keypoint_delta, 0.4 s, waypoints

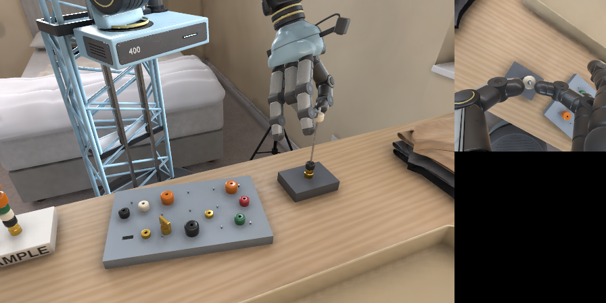R 173 283 544, 32 86 -41, -65 -11 -75, 13, tips 0 -20 158, 30 95 176, 0 16 160, -30 99 175. Camera 466, -1 56 83, 100 2 0

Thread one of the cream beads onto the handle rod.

R499577500492498490509501510t500506497i500500500m500492496r500500500
